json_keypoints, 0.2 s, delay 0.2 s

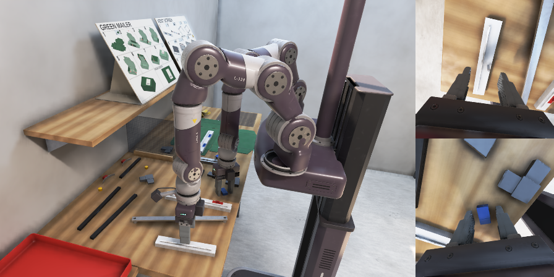R 251 6 12, 0 0 -100, -80 -60 0, 43. L 305 309 66, -1 -1 -100, 8 -100 0, 54. Base. Camera 117 904 681, 21 -87 -44, -97 -25 4
{"right": {"points": [251.2, 5.9, 132.1, 276.6, 25.0, 12.1, 226.0, -12.6, 12.0]}, "left": {"points": [306.4, 309.5, 186.0, 308.1, 272.1, 66.2, 302.2, 345.7, 65.8]}, "base": [0.0, 0.0, 0.000]}

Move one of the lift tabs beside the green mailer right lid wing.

{"right": {"points": [250.2, 6.1, 133.1, 275.8, 25.6, 13.3, 225.3, -11.9, 12.9]}, "left": {"points": [310.4, 308.9, 165.9, 311.9, 271.4, 46.1, 306.3, 345.0, 45.8]}, "base": [0.0, -0.2, 0.000]}
